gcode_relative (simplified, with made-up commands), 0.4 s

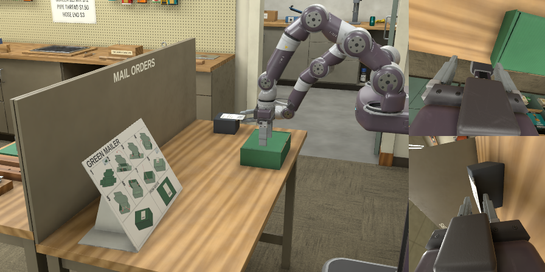R 676 -291 79, 98 7 -20, -20 -2 -98, 29. L 465 196 155, -1 0 -100, 0 -100 0, 86. Base. Camera 146 1825 752, 31 -89 -34, -95 -33 -1

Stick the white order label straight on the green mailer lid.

T1 G91 G1 X-0.2 Y0.2 Z-0.4 A0.0 B0.0 C0.0 S20.1
